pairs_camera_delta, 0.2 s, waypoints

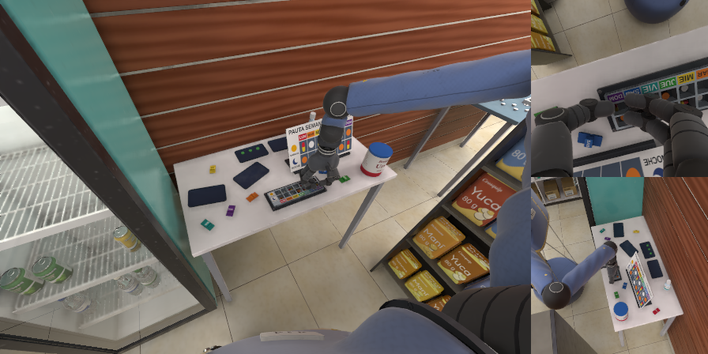R 210 32 871, 0 67 74, -100 5 -4, 13, tips 0 -19 158, 15 16 160, -15 17 160. Base. Camera 687, 0 -67 -74

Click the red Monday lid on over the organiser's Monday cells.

position x=+6 y=-16 z=-11 rotation rx=+0.4 ry=-1.4 rz=-1.5 grip=+10 thumb thumb_x=+0 thumb_y=-5 thumb_z=+0 index index_x=+0 index_y=+6 index_z=+0 middle middle_x=+0 middle_y=+5 middle_z=+0 | base forward=+0 left=+0 turn_left=+0.0
